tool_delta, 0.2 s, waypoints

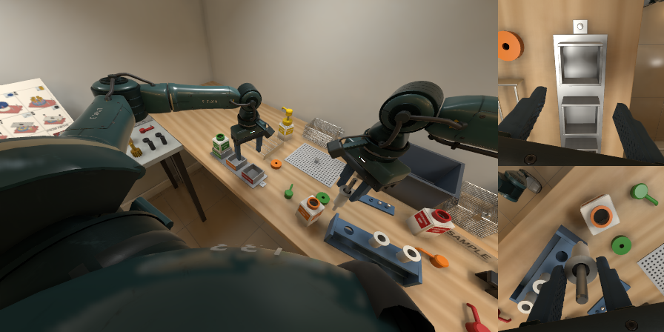R 240 328 233, 0 100 0, -29 0 96, 35. L -1 416 461, 0 100 0, -85 0 -52, 76. Base. Camera 539, 0 73 69, 100 0 0

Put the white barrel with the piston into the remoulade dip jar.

R525534503500500500498 L500500500 B500500500
